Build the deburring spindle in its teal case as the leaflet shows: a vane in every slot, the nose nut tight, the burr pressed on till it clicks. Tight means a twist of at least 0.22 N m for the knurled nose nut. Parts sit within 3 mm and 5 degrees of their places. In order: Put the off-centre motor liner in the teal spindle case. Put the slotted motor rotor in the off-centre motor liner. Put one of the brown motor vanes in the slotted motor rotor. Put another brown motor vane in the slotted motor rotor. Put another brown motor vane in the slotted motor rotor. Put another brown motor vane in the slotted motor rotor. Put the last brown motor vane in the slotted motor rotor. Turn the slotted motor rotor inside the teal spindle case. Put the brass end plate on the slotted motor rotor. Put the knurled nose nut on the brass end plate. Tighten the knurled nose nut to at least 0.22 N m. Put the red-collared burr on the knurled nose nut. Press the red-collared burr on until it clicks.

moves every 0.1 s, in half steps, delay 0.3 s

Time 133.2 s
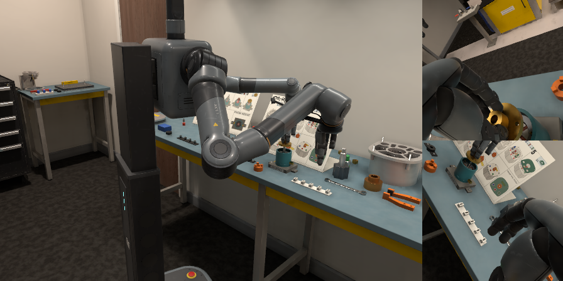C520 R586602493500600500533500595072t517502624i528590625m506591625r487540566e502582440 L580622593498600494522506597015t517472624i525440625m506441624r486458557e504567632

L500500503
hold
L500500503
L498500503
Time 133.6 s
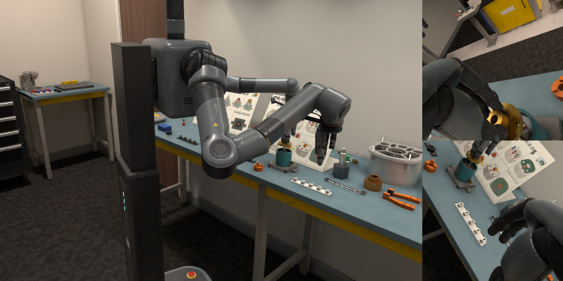C520 R586602493500600500533500595072t517502624i528590625m506591625r487540566e502582440 L580622593498600494522506597015t517472624i525440625m506441624r486458557e504567632

L495500504
L494502501
L495502497
hold
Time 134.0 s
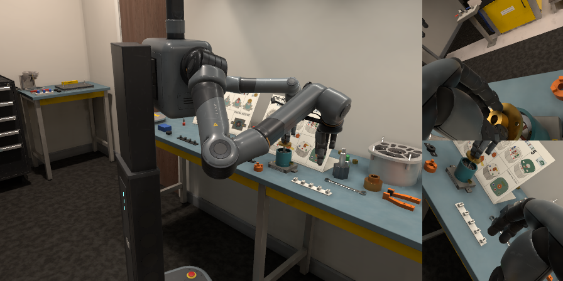C520 R586602493500600500533500595072t517502624i528590625m506591625r487540566e502582440 L580622593498600494522506597015t517472624i525440625m506441624r486458557e504567632

L499502494
L503500495
L504500498t502483495m500503499
L504502501
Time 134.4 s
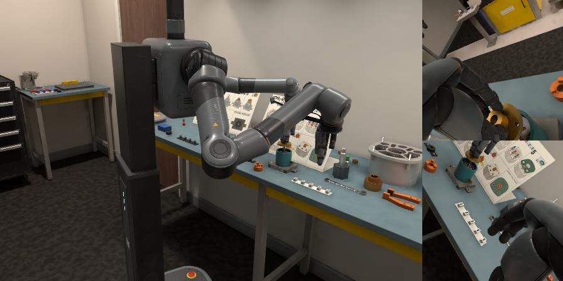C520 R586602493500600500533500595072t517502624i528590625m506591625r487540566e502582440 L579622593498600494522506597015t517472624i525440625m506441624r486458557e503567632

L503500502
L502496504
L499498504
L497500505
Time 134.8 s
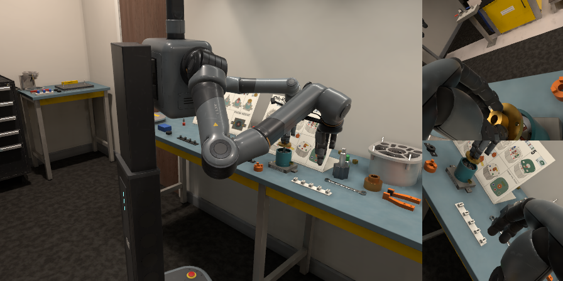C520 R586602493500600500533500595072t517502624i528590625m506591625r487540566e502582440 L580622593498600494522506597015t516472624i525440625m506441624r486458557e504567632

L496502502
L498502499
hold
hold
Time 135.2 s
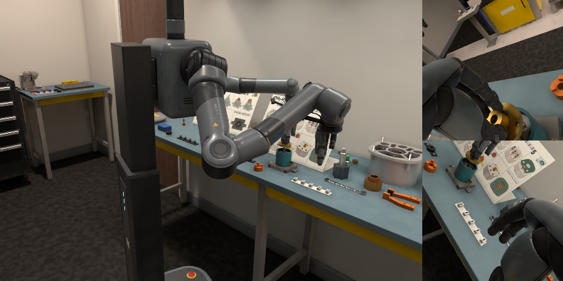C520 R586602493500600500533500595072t517502624i528590625m506591625r487540566e502582440 L580623593498600494522506597015t516472624i525439625m506440624r486458557e504567632

L498498499
L498502499
L500506500
L500510500
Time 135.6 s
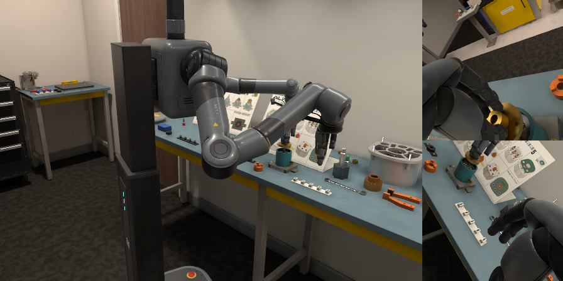C520 R586602493500600500533500595072t517502624i528590625m506591625r487540566e502582440 L580623593498600494522506597015t516472624i525439625m506440624r486458557e504568632

L500510500
L497510500
L497510500498500499500
L500510500
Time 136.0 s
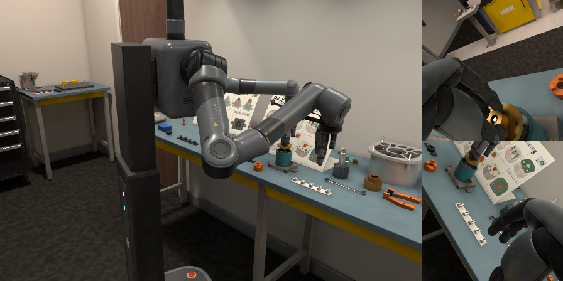C520 R586602493500600500533500595072t517502624i528590625m506591625r487540566e502582440 L580624593498600494522506597015t516472624i525439625m506440624r486458557e504568631

L500510500
L498510499
L498510499
L500510500
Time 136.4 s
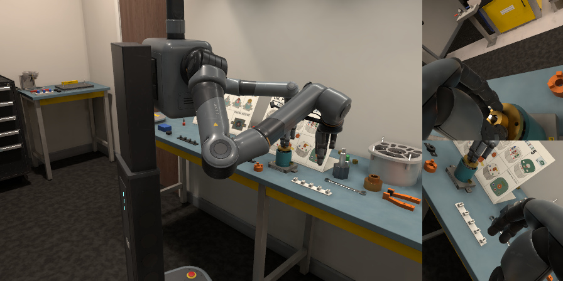C520 R586602493500600500533500595072t517502624i528590625m506591625r487540566e502582440 L580627593498600493522507597015t516472624i525439625m506440624r486458557e504569630

L500508500
L499510502m500505498
L499498502
hold
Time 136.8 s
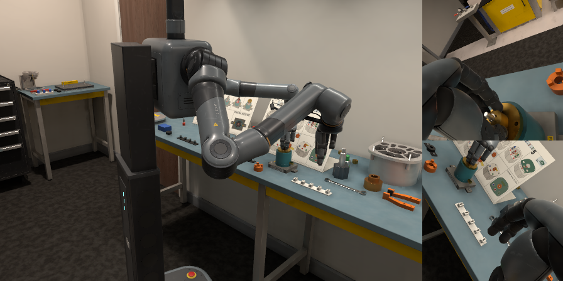C520 R586602493500600500533500595072t517502624i528590625m506591625r487540566e502582440 L580629593498600493522507597015t516471623i525439625m506440625r486458557e504569629

hold
hold
hold
hold
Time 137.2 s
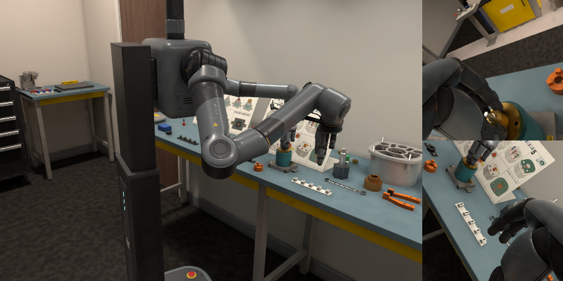C520 R586602493500600500533500595072t517502624i528590625m506591625r487540566e502582440 L580629593498600493522507597015t516471623i525439625m506440625r486458557e504569629

hold
L500500503
L502502504
L499500504
L497500505
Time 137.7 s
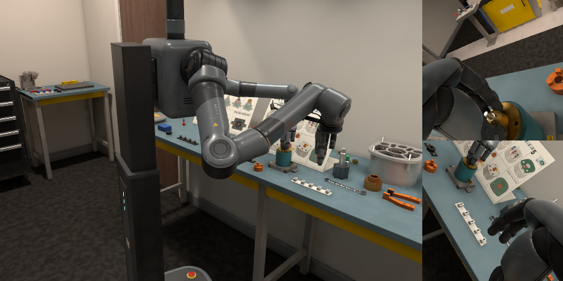C520 R586602493500600500533500595072t517502624i528590625m506591625r487540566e502582440 L580629593498600493522507597015t516471623i525439625m506440625r486458557e504569629

L495502504
L493502503
L496502499t504485495m500506497
L497502498
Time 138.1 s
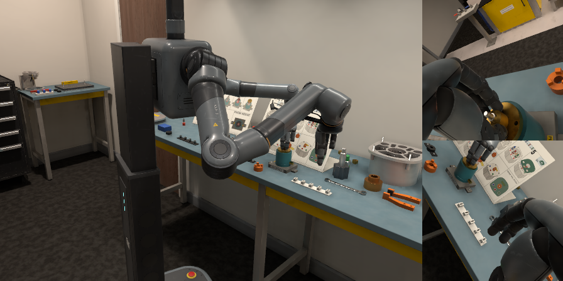C520 R586602493500600500533500595072t517502624i528590625m506591625r487540566e502582440 L580629593498600493522507597015t516471623i525439625m506440625r486458557e504569629

L498502496
L501502498
L503500500
L503500502
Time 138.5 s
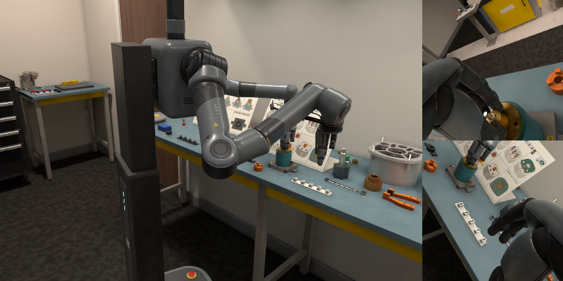C520 R586602493500600500533500595072t517502624i528590625m506591625r487540566e502582440 L580629593498600493522507597015t516471623i525440625m506440624r486458557e503570630

L502502504
L501500506
L498500506
L497500505
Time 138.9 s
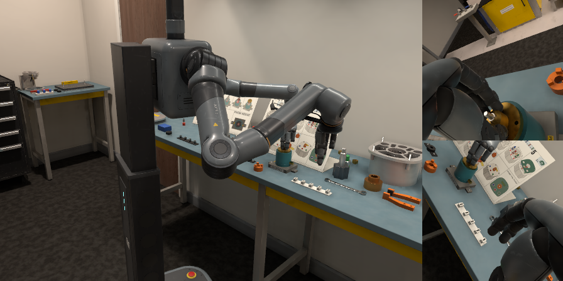C520 R586602493500600500533500595072t517502624i528590625m506591625r487540566e502582440 L580629593498600493522507597015t517471623i525439625m506441624r486458557e504569629

L496502502
L497502500
hold
hold
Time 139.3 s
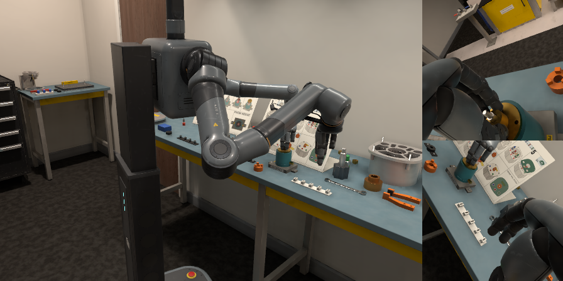C520 R586602493500600500533500595072t517502624i528590625m506591625r487540566e502582440 L580630593498600493522507597015t518471623i525439625m506441624r486458557e504569629

hold
L499500502
L499504502
L499508502
L499510502t501485496m500505498
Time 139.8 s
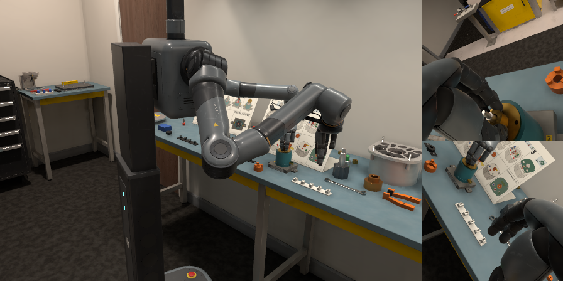C520 R586602493500600500533500595072t517502624i528590625m506591625r487540566e502582440 L580630593498600493522507597015t517471623i525439625m506441624r486458557e504570629

L499512502501498498500
hold
L499502502
hold
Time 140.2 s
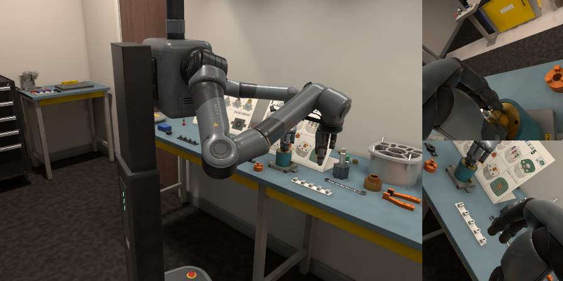C520 R586602493500600500533500595072t517502624i528590625m506591625r487540566e502582440 L580632593498600493522507597015t517471623i525439625m506440624r486458557e504570628

hold
L500498500
hold
hold
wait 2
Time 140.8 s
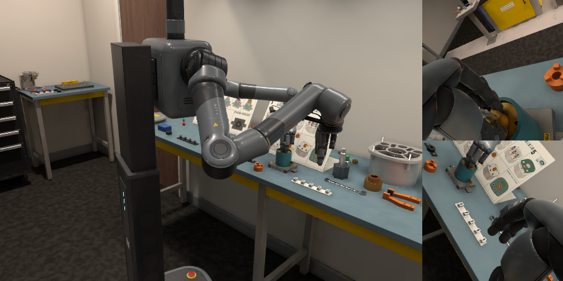C520 R586602493500600500533500595072t517502624i528590625m506591625r487540566e502582440 L580633593499600494521506597015t516471623i525439625m506440624r486458557e503570629

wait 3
L499500502t502486497i499510497m500504499
L499504502t501494499i500505499m500502500
Lt500501500i500499500m500500499
Lm500499500
Lt500502500i500498500m500498500
Lt500502500i500498500m500498500
Lt500504500i500496500m500496500
Lt500507500i501493499m500492500r500501504
Lt501508500r500502506
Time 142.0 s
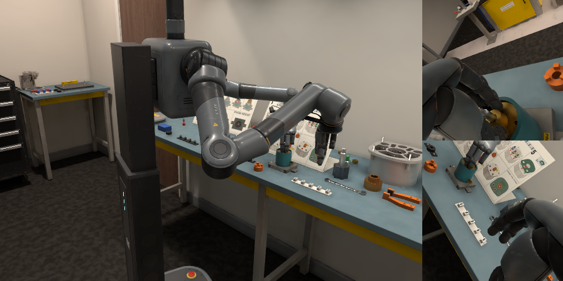C520 R586602493500600500533500595072t517502624i528590625m506591625r487540566e502582440 L580633593499600494521506597019t516473623i525437625m506438624r486458557e503571629

Lt501508500r500502508
R500498503 L500500503t501509501m500498500
R496490509 L500488503i500497501m500498501r500500504
R491484523 L500470503t500509502
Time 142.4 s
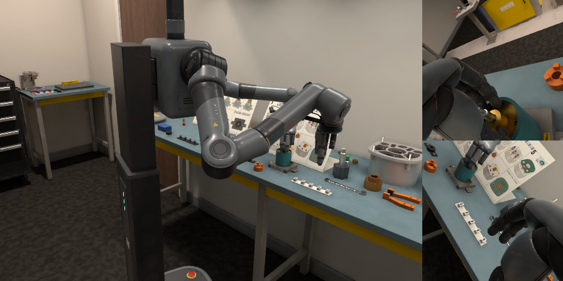C520 R586602493500600500533500595072t517502624i528590625m506591625r487540566e502582440 L580633593499600494521506597028t517476623i525432624m506431624r487459561e503571629

R478484553500502500500 L500446503500498500500t500507501
R467490582 L498428503t500499500i500501500
R458494602500504500500 L490416508500494500500t500494500
R456496606 L486420512502490501500t499493500
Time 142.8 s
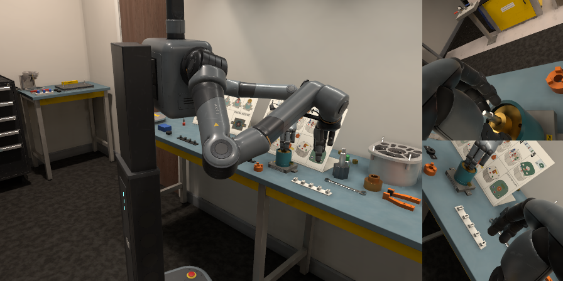C520 R585600497500600500533500594072t517502624i528590625m506591625r487540566e503582440 L580628593499600494521506598038t517484624i526429625m506429625r487460566e503570630

R466498576 L486446512
R485500539501502498500 L490476508499496502500
R497500515e495534531 L494490505
R501498508502502497500e483588598 L495490504
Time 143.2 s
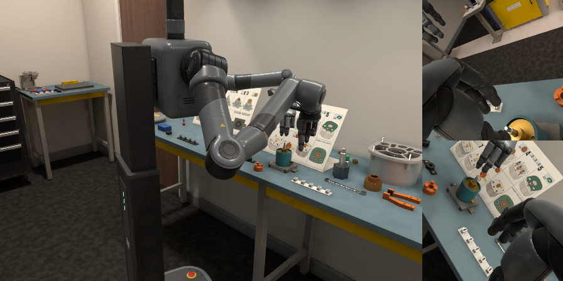C520 R576599518500600500535500594072t517502624i528590625m506591625r487540566e506583441 L578612595499600495516505599033t517479624i526430625m506429625r487460566e500567637

R497498515501502498500e478618665 L494490505500498500500
R488500524e481594674 L493490507
R487500525e489554641 L492490509500498500500
R491498520e493530612 L493490507500498500500
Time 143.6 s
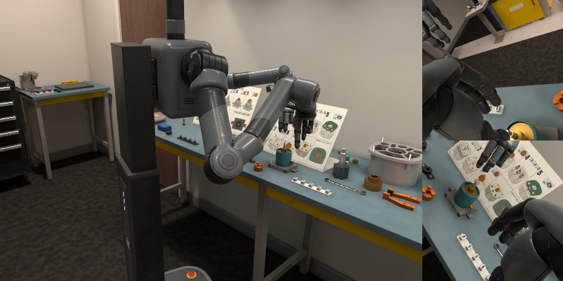C520 R575599521502600501537499593072t517502624i528590625m506591625r487540566e505592451 L577609596499600494515506599032t516478624i526430625m506429625r487460566e498567639

R494500515499500502500e495516587 L493490503500498500500
R492500514e494508564 L495488504500496500500
R491500516e493504551 L494488505
R492500519e492502543 L493490507
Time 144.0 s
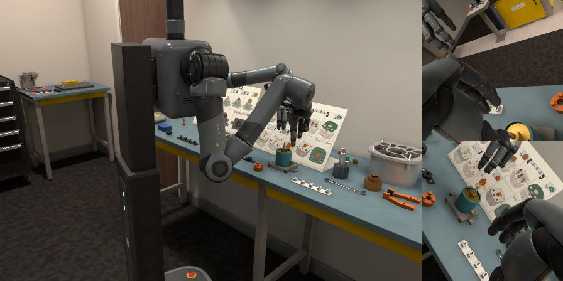C520 R573599526501600501537499593072t517502624i528590625m506591625r487540566e501606482 L575607598499600494513506599032t516477624i526430625m506429625r487460566e496567641

R494500520500502500500e493500539 L493490507499498502500
R483500542e482498558 L475480522500492500500
R467498582500504500500e470498557 L449464545502484501500
R454494612500506500500e479500505 L425458570502478501500e410494566
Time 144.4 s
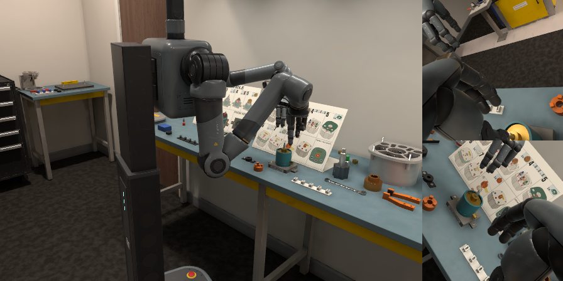C520 R571599530500600501537499593072t517502624i528590625m506591625r487540566e499607494 L574604599500600494511506599032t516477624i526430625m506429625r487460566e495567643

R447496622500506500500e507502451 L409462583500472500500
R448500620500506500500e538500434 L405474585500470500500
R452502615502506501500e565496445 L407484581502468501500
R454502614502506501500e586490465 L408492582500466503500
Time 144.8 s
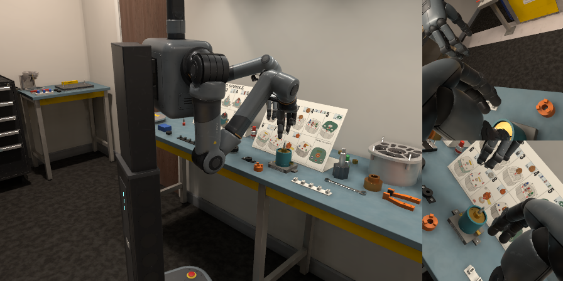C520 R564599548500600500540500592072t517502624i528590625m506591625r487540566e495607502 L562597610500600495498505600032t516477624i526430625m506429625r487460566e483567652

R453502616502506501500e588484496 L406498586500466503500
R451504619502506501500e583482524 L404500589500464503500
R451504619502506501500e580478543 L404502589500464503500
R452508618502506501500e579470555 L405502587502464501500e374458485
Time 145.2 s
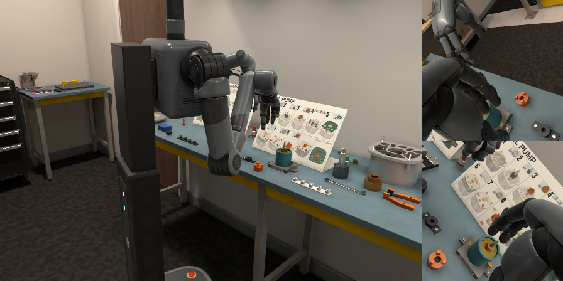C520 R554599573500600499544500590072t517502624i528590625m506591625r487540566e508606492 L541594627502600496474504596032t516477624i526430625m506429625r487460566e455564662

R453512616502506501500e584458558 L407500584503464502500e381464471
R456522613502506501500e586448562 L407500584502464504500e393478462
R457530611502506501500e580440568 L406500586500464503500
R460538603502506501500e566438570 L405502587500464503500
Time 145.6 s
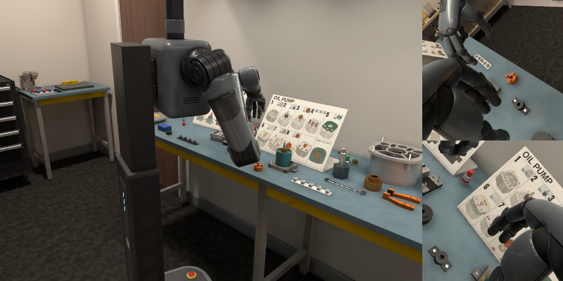C520 R543600599500600499549500587072t517502624i528590625m506591625r487540566e525601501 L520594646503600497449504586032t516477624i526430625m506429625r487460566e425555662

R464544594502506501500e534452567 L404502589502464504500
R469554583e497478561 L404502589502466504500
R473562571503504502500e475496551 L404500589500468503500
R479570558 L405500587500470503500
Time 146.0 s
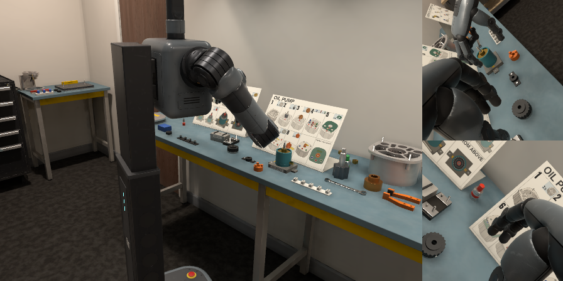C520 R534607622501600499552500585072t517502624i528590625m506591625r487540566e541589516 L500594665502600499428502569032t516477624i526430625m506429625r487460566e404553652

R483578549502504501500 L405502587500472503500
R488584535502504501500 L407504589500474503500
R494588523e482506512 L406504590500474503500
R498576510502502501500e501496506 L414514579500478503500
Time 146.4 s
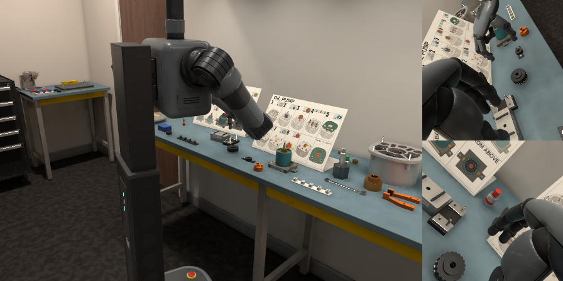C520 R528621636500600500554500584072t517502624i528591625m506591625r487540566e538586528 L479594683501600500414501550032t516477624i526430625m506429625r487460566e394555642

R503552502e508492503 L431530561500484503500
R506530499e504496501 L455536540502490501500
L480536518
L495528504
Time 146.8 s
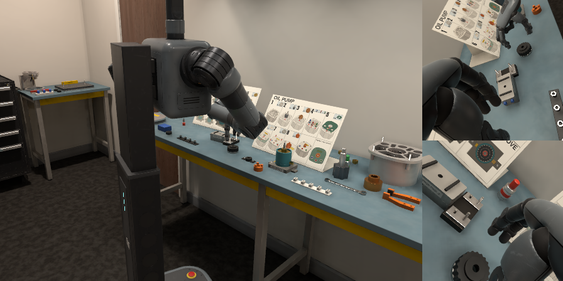C520 R526638641501600500556500583072t517502624i528590625m506591625r487540566e534587532 L460596701500600500406500535032t516477624i526430625m506429625r487460566e391557639

hold
hold
hold
hold
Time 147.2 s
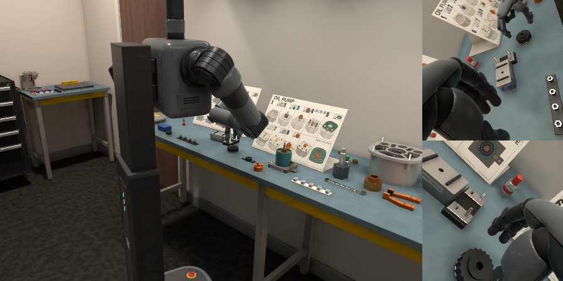C520 R526640641500600500556500583072t517502624i528590625m506591625r487540566e534586532 L456602705500600500405500532032t516477624i526430625m506429625r487460566e392558638

R503510500
R503524500
R503540500e507494505
R506550499e509490508
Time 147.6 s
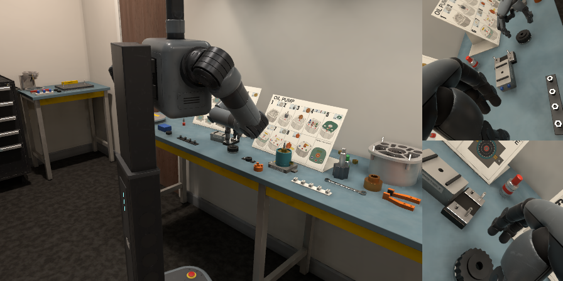C520 R526640641500600500556500583072t517502624i528590625m506591625r487540566e535586532 L456602704500600500405500532032t516477624i526430625m506429625r487460566e392558638

R506544499e504492508
R501530498e501494506
R501514498
R500504500
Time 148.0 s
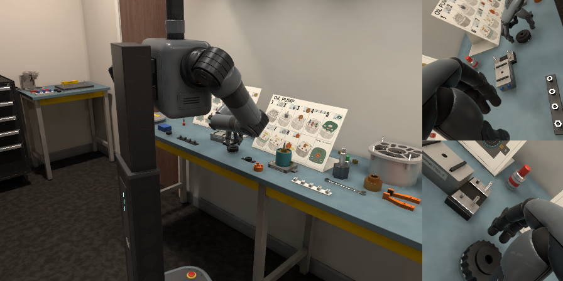C520 R527649640500600500556500583072t517502624i528590625m506591625r487540566e535586533 L456602704500600500405500532032t516477624i526430625m506429625r487460566e392558638

hold
hold
Rt500503500i500498500m500497500
Rt500505500i500496500m500495500
Rt500505500m500495500
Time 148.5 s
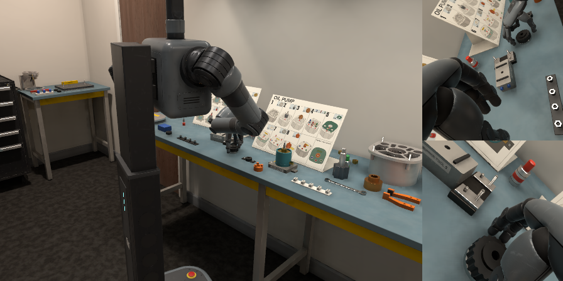C520 R527652640500600500556500583072t517502624i528590625m506591625r487540566e535585533 L456602704500600500405500532032t516477624i526430625m506429625r487460566e392558638

Rt500505500i500496500m500495500
Rt500505500i500496500m500495500
Rt500504500i500496500m500495500
Rt500504500i500496500m500495500
Rt500504500i500496500m500495500
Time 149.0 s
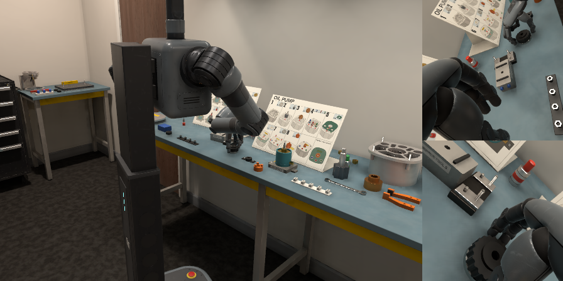C520 R527652640500600500556500583062t517507624i527586625m506586625r487540566e535585533 L456602704500600500405500532032t516477624i526430625m506429625r487460566e392558638

Rt500504500i500496500m500499500
Rt500499500i500495500m500501500
Rt499500500i500499500m500499500
Rt500510499i500496499m500494499r500500499
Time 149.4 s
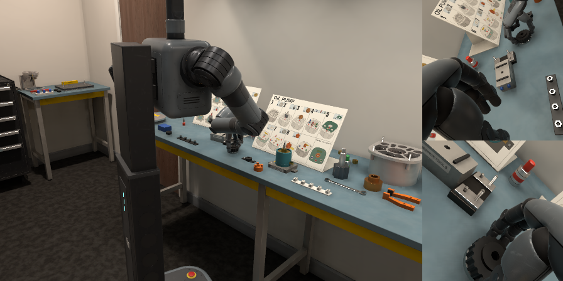C520 R527652640500600500556500583052t517512624i527581625m506580625r487540566e535585533 L456602704500600500405500532032t516477624i526430625m506429625r487460566e392558638

Rt501522497i499491499m500489498r500500497
Rt502528495i499488498m500487497
R500498500i499488498r500500497
R500486500t503527494i499486498m500485496r500500497
R500470500
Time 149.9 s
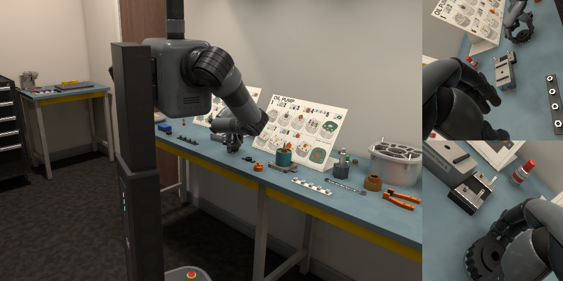C520 R527652640500600500556500583049t517513623i526579625m506579625r487540565e535585533 L456602704500600500405500532032t516477624i526430625m506429625r487460566e392558638

R501464498r500500497
R501466498
R500478500r500501497
hold
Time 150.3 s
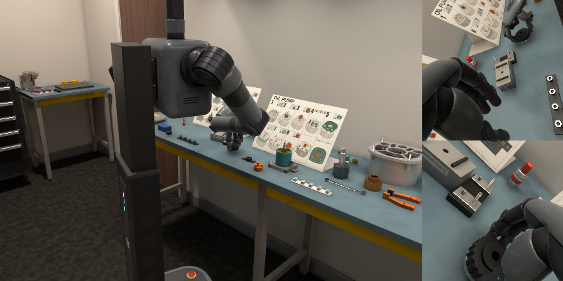C520 R527649641500600500556500583048t517514623i526579625m506579625r487540561e536584533 L456602704500600500405500532032t516477624i526430625m506429625r487460566e392558638

hold
Rr500501499 L500500500
R500496497
R500486497500496500500
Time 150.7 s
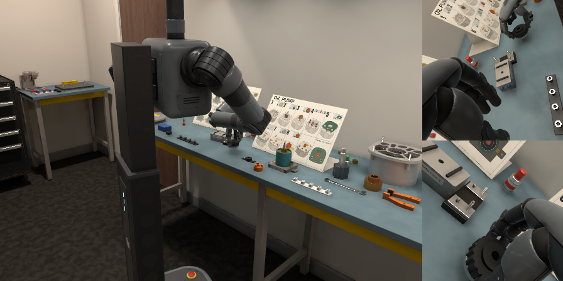C520 R527644640500600500556500583048t517515623i526579625m506579625r487541558e537584533 L456602704500600500405500532032t516477624i526430625m506429625r487460566e392558638

R501472498500488500500
R505448496500476500500e540476489
R510428490500464500500e555462480
R520414482499450502500e568448469
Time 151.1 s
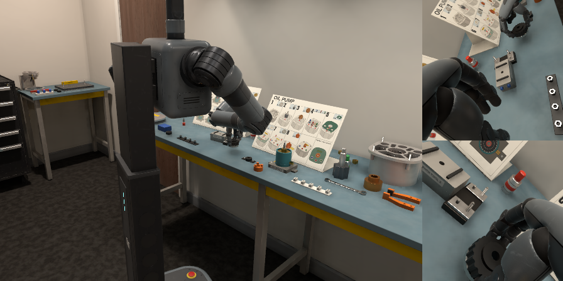C520 R527643640500600500554500584048t517515623i526579625m506579625r487542557e538583532 L456602704500600500405500532032t516477624i526430625m506429625r487460566e392558638

R529410472499438502500e576436460
R542418461499430502500e579424453
R550430452499428502500
R560446445499424502500
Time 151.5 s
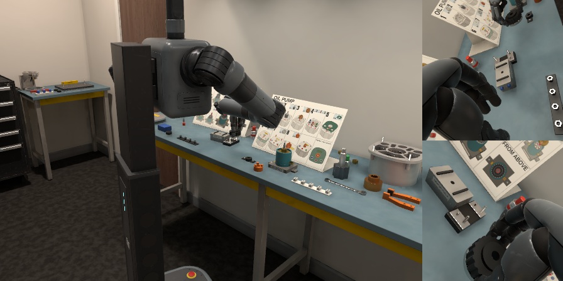C520 R530627638500600500526500596048t517515623i526579625m506579625r487542557e548576528 L456602705500600500405500532032t516477624i526430625m506429625r487460566e392558638

R566460441499422502500
R569472439499422502500
R572480438499422502500
R572490435498420503500
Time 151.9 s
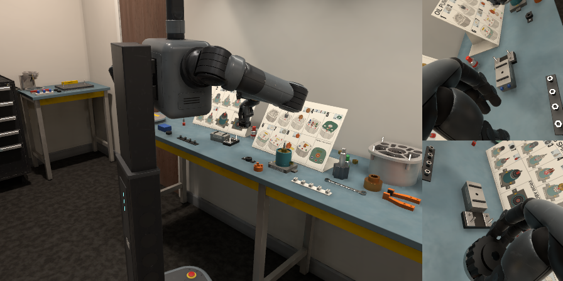C520 R542614627500600499472501596048t517515623i526579625m506579625r487542557e564559518 L456602704500600500405500532032t516477624i526430625m506429625r487460566e392558638

R573496434498420503500
R575498430499420502500
R580498427497422500500
R580502427497430500500
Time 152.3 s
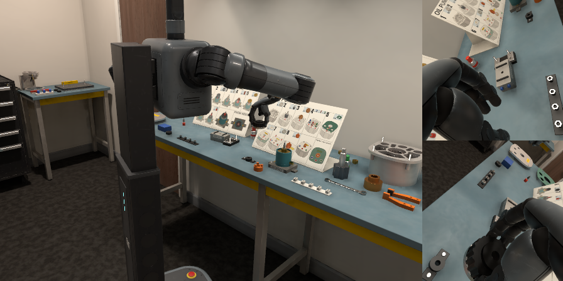C520 R557611614500600499424501565048t517515623i526579625m506579625r487542557e567552514 L456602704500600500405500532032t516477624i526430625m506429625r487460566e392558638

R574506432497440500500
R559518446497456500500
R541530463497470500500
R522534479498484499500
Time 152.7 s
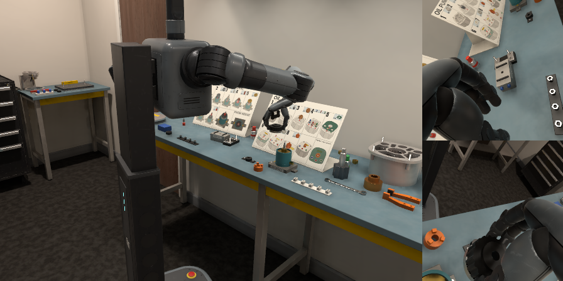C520 R573611599500600499401500517048t517515623i526579625m506579625r487542557e567550518 L456602704500600500405500532032t516477624i526430625m506429625r487460566e392558638

R507530493
R501518498498500499500
hold
hold
